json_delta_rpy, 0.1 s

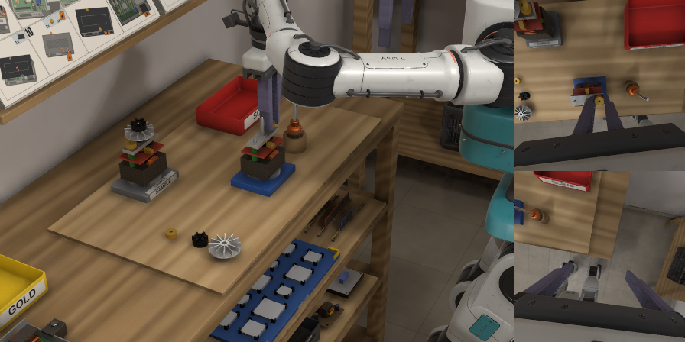R 355 -153 205, 0 0 -100, 0 -100 0, 128. L 484 203 128, 0 0 -100, 3 -100 0, 21. Base. Camera -199 1517 955, 40 -74 -54, -89 -46 -3

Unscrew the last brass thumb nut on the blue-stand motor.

{"left": {"rotation": {"roll": 0.0, "pitch": 0.0, "yaw": 11.8}, "grip": 0.08}}
